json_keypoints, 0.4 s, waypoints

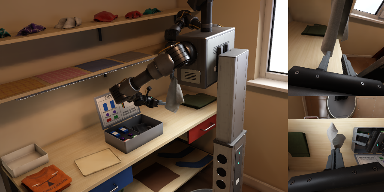R 390 -147 1157, 0 0 -100, -10 99 0, 2. L 400 -32 989, -29 -88 -38, -95 32 0, 34. Base. Camera -682 1386 1746, 62 -70 -36, -77 -64 -7
{"right": {"points": [389.9, -147.0, 1277.4, 391.1, -157.8, 1157.4, 388.9, -135.8, 1157.4]}, "left": {"points": [434.5, 72.8, 1034.5, 373.9, -23.9, 988.7, 425.1, -41.0, 988.8]}, "base": [0.0, 0.0, 0.000]}

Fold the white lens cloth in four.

{"right": {"points": [391.9, -145.3, 1277.8, 395.9, -156.2, 1157.8, 388.2, -134.2, 1157.8]}, "left": {"points": [431.8, 68.5, 1034.8, 371.2, -28.5, 989.5, 422.5, -45.6, 989.8]}}
